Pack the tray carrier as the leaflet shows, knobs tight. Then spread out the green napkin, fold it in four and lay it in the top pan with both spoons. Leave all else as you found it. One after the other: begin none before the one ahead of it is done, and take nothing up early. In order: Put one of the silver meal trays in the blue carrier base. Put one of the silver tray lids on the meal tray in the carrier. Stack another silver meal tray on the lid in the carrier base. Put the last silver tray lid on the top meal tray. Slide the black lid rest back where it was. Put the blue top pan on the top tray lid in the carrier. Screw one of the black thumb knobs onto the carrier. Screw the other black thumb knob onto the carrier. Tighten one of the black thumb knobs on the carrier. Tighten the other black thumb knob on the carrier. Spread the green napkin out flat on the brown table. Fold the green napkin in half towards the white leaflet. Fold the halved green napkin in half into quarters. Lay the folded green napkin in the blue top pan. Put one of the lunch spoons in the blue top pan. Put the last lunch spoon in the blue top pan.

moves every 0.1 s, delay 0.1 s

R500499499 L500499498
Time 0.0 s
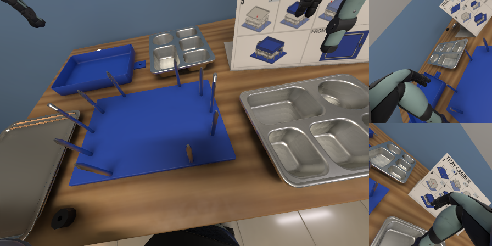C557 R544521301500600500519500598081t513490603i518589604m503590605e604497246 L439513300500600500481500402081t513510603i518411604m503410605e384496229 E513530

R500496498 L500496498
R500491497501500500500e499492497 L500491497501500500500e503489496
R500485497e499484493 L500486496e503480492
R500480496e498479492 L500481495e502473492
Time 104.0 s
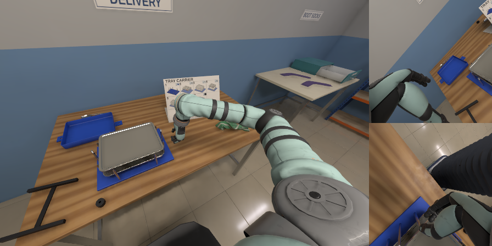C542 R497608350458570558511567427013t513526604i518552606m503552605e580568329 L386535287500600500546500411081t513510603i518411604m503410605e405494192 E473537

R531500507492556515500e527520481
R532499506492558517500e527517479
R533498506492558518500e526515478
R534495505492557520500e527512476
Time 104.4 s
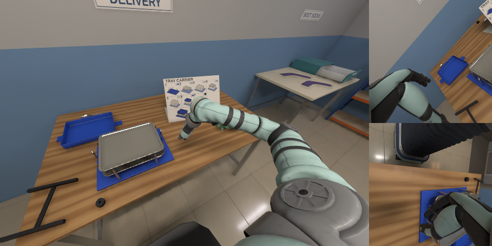C542 R513609355504574567429549450013t513526604i518552606m503552605e595577318 L386535287500600500546500411081t513510603i518411604m503410605e405494192 E473537

R533493503492555522500e527510475
R532491503494552524500e526506474
R530489504495549525500e524504475
R528487503496546525500e521502476
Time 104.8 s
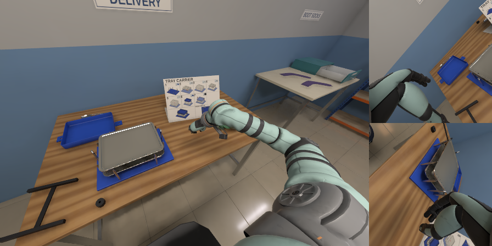C542 R528606357523587545403516519013t513526604i518552606m503552605e607580307 L386535287500600500546500411081t513510603i518411604m503410605e405494192 E473537

R525485503498541525500e519499477
R523483502499536524500e517497479
R520483501500532523500e515497481
R517483501501527521500e513496483
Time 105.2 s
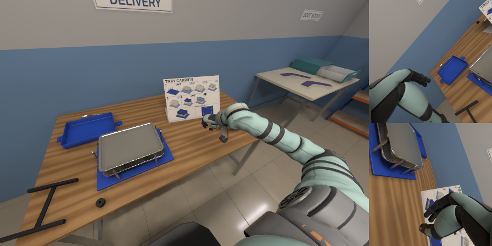C542 R538600358510595530431485571013t513526604i518552606m503552605e616579297 L386535287500600500546500411081t513510603i518411604m503410605e405494192 E473537

R515484501502522518500e511495486
R512486501502518515500e509495489
R509488500502514513500e506496491
R506490499502509509500e505497493
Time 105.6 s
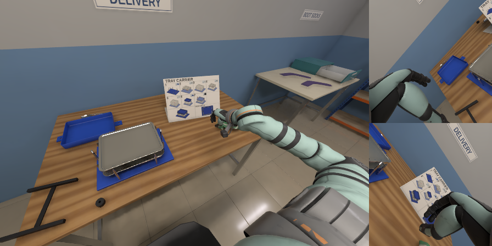C542 R544594359494595531463469588013t513526604i518552606m503552605e620577291 L386535287500600500546500411081t513510603i518411604m503410605e405494192 E473537

R503494499501505505500e502499497
R501497499500502502500
hold
hold
